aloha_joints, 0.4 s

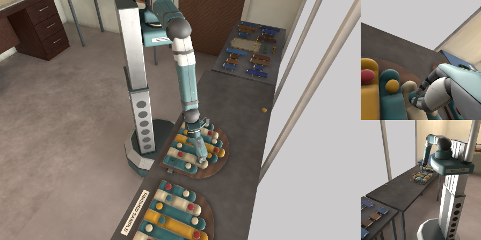R joints 88 82 73 -12 0, 97 -640 50, 0 -1 -100, 4 -100 1, 3, tips 15 32 124, 16 57 125, 6 44 69. Torso joints 865. Base. Camera -189 -1177 997, 21 64 -74, 96 -29 2
[1.537, 1.430, 1.266, -0.209, -0.003, 0.03, 0.015, 0.032, 0.124, 0.016, 0.057, 0.125, 0.006, 0.044, 0.069, 0.865, 0.000, 0.000, 0.000]

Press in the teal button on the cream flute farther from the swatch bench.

[1.536, 1.425, 1.280, -0.207, -0.003, 0.03, 0.015, 0.030, 0.123, 0.016, 0.062, 0.124, 0.006, 0.043, 0.070, 0.863, 0.000, 0.000, 0.000]
